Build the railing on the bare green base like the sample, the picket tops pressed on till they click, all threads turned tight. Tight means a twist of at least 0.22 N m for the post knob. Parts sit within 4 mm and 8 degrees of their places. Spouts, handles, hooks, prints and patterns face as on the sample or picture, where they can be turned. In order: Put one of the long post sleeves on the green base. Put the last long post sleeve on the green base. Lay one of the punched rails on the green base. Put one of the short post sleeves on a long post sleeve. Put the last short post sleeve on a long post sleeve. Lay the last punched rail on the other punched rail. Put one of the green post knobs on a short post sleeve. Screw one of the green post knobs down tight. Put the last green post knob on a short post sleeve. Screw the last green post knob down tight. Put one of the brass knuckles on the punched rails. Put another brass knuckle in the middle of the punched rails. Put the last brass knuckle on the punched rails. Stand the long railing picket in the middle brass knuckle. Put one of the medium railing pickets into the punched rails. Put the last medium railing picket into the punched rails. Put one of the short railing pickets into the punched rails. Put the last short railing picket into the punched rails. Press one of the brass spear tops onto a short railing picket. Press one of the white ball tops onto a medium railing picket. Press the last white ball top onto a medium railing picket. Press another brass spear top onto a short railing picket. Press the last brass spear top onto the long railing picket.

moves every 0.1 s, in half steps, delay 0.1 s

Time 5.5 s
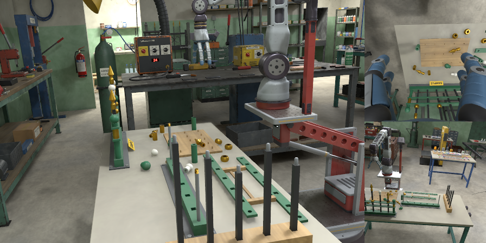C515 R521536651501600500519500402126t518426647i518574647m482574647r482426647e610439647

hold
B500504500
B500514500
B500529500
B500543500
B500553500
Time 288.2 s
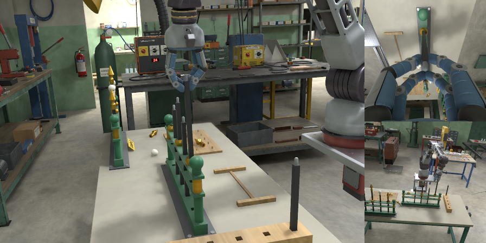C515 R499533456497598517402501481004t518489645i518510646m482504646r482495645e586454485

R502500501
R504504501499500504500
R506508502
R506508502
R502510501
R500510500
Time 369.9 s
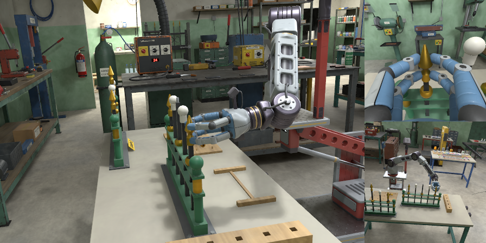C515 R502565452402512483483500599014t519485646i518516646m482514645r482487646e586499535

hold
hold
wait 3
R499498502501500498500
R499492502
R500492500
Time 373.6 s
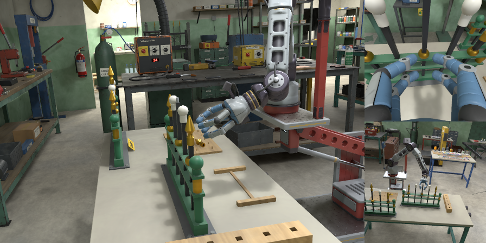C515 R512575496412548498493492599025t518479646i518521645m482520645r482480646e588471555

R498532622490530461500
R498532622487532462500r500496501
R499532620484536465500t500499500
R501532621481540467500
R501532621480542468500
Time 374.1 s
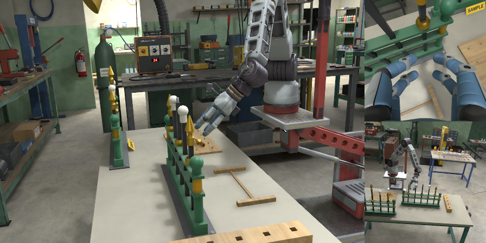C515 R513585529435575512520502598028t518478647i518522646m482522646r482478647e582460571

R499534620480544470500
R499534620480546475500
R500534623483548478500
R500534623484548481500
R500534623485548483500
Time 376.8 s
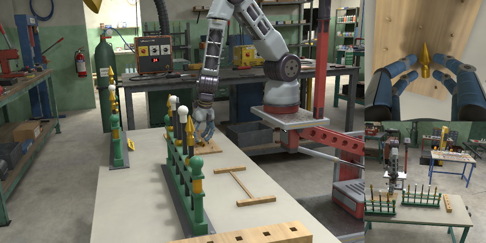C515 R514617598485597518590506544028t518478646i518522646m482522646r482478647e550464598

R499516502
hold
hold
Rt500501500i500499500m500500501r500502500
Rt500505500i500496500m500497501r500505500
Rr500505500
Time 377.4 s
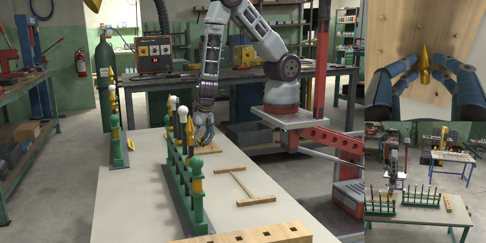C515 R513621599485597518590506544028t518478646i518522646m482521646r482478647e547467597

Rt500505500i500496500m500496501r500505500
Rt500505500i500496500m500496500r500505500
R496502499t500505500i500496500m500495500r500505500
Rt500502500i500499500m500495500r500505500
Ri500498499m500499500r500502499
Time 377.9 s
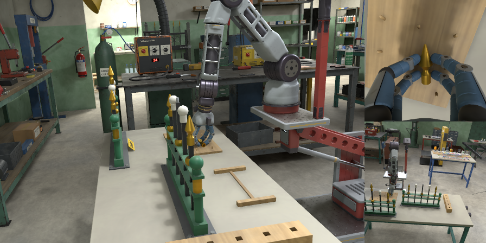C515 R514621599485597518590506544017t518485647i518518647m482518646r482484647e547467597

Rt500508496i500487495m500489496r500512495
Rt500516493i500477490m500478491r500523489
Rt500521490i500471486m500471486r500529485
Rt500519491
Rm500473487r500527486
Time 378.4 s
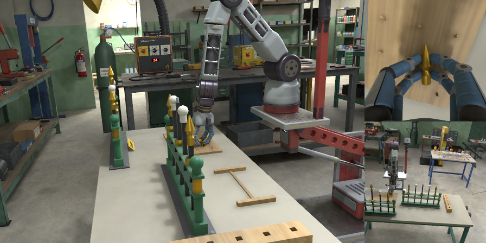C515 R513621599485597518590506544013t519487646i518516646m482516646r482487646e546467597

hold
hold
R504474495
R508446490499498502500
R508416475501488509500
R502396462504480517500
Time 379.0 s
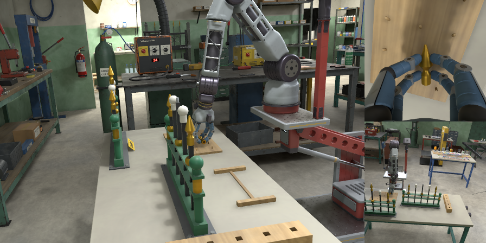C515 R514615598484597518589507544012t519487646i518516646m482516646r482487646e551463598

R500384451508472523500
R494386446511466526500
R494386446517464528500
R494386446520464532500
R494386444522466532500
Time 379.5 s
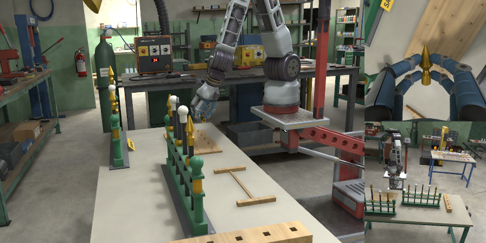C515 R513585585460590519572518567012t519487646i518516646m482516646r482487646e579447602

R493386443523466535500
R491388442524468536500
R490392438526470538500
R489400426527472539500
R487410415527474541500
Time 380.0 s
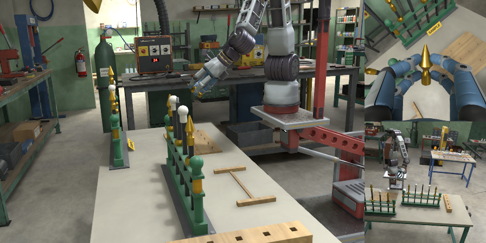C515 R509554569428567519541519590012t519487646i518516646m482516646r482487646e597442608

R484428401527478541500
R482444389527480539500
R479464380527484539500
R478478377526486538500
R476494372522488537500
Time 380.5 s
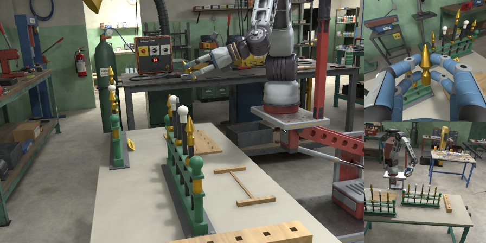C515 R504534541406532515517504598012t519487646i518516646m482516646r482487646e595447592

R476500372516490536500
R477504370510492534500
R477502374503494531500
R479504382498496527500
R482508396493496523500
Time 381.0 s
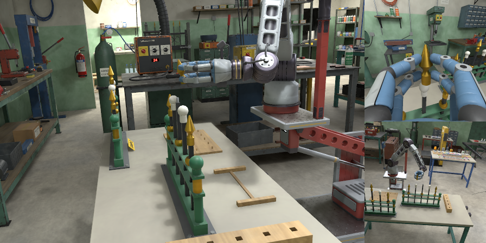C515 R498533506401499510510495599012t519487646i518516646m482516646r482487646e586465562

R486522432495496513500
R491532468498498506500
R497522490
hold
R499500502500498500500
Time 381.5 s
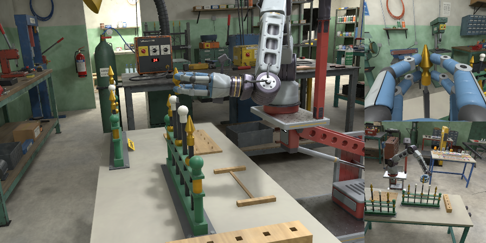C515 R495538490401488509509499600012t519487646i518516646m482516646r482487646e583479549

hold
hold
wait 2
R502498501
hold
hold
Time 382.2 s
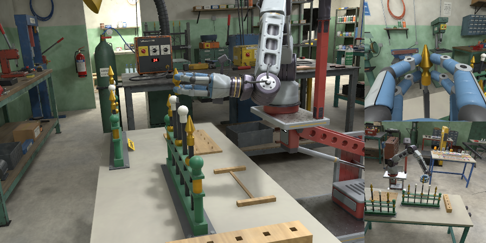C515 R495538490401488508508499600012t519487646i518516646m482516646r482487646e583479549

hold
R500502500501500503500
R501506498503500508500
R499508497503500508500
R498508499
R500508500
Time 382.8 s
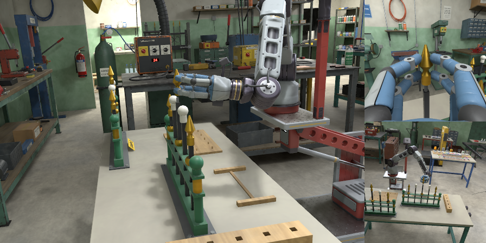C515 R495539490402484508508498600012t519487646i518516646m482516646r482487646e582481548

R500510500
R500510500
R500510500
R500510500
R500510500
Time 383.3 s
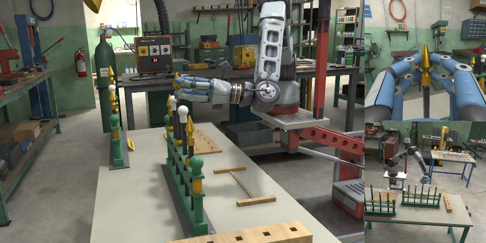C515 R495542490402484508508497600012t519487646i518516646m482516646r482487646e582482547

R500508500
hold
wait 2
R500502500
R498506499
R498508499
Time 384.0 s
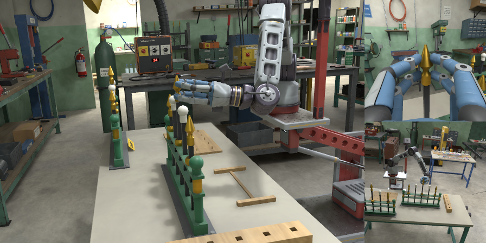C515 R495543490402484508508498600012t519487646i518516646m482516646r482487646e581483546

R500508500
R500510500
R500512500500500500500
R499516502
R499518502
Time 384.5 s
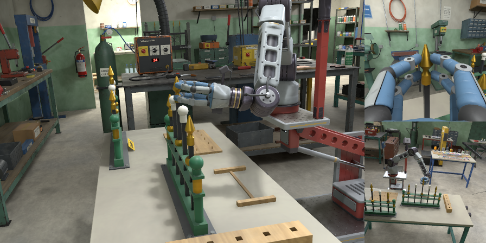C515 R495544490402483508508498600012t519487646i518516646m482516646r482487646e581484545

R500520500
R502522501
R502526501
R499528502
R498500499501500498500
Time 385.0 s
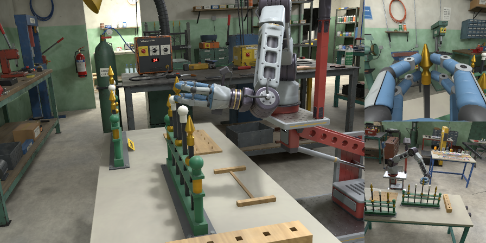C515 R495545490402482508508498600013t519487646i518516646m482516646r482487646e581485545

hold
hold
hold
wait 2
R501496503
R501492503
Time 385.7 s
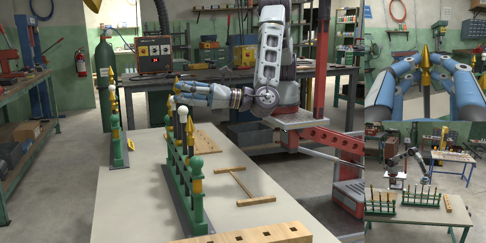C515 R495544490402483508508498600012t519487646i518516646m482516646r482487646e581484545

R500492500
hold
R500496500
hold
hold
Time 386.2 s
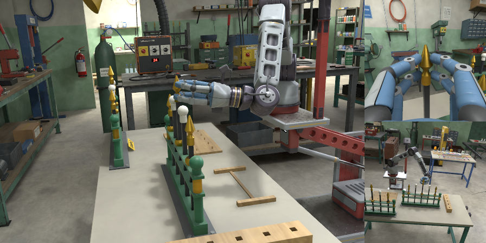C515 R495544490402483508508498600012t519487646i518516646m482516646r482487646e581484546

R500500500
R500502500t500514494i500479491m500479491r500521490
R500502500t500505498i500492497m500493497r500508497
R500500500t500499500i500501500m500500501r500500501
Rm500501500r500499500
Rt500499500
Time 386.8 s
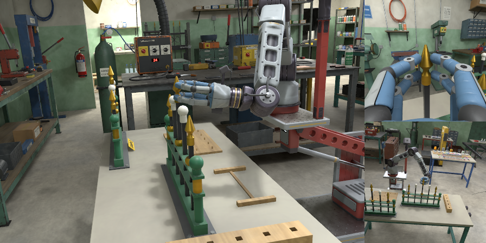C515 R495544490402483508508498600015t519486646i518517646m482518646r482485647e581484546

Rt500499500i500501500m500500499r500500499
Rt500497500i500503500m500502500r500498500
Rt500493500i500507500m500507500r500492500
Rt500489500i500510500m500512500r500487499
Rt500490500m500509500r500489499
Rm500505500r500494500
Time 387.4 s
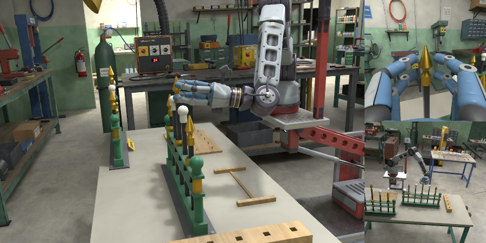C515 R495544490402483508508498600032t519477646i518525646m482526646r482476646e581484546

Rm500500501
R503502499m500499500
R520502499m500499500
R540502497
R564490496
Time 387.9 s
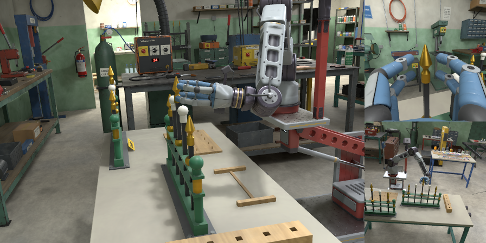C515 R498544490402483508508498600039t519473646i518528646m482528646r482472646e582484545

R578476495
R584462495
R576460494
R560464496
R540474497
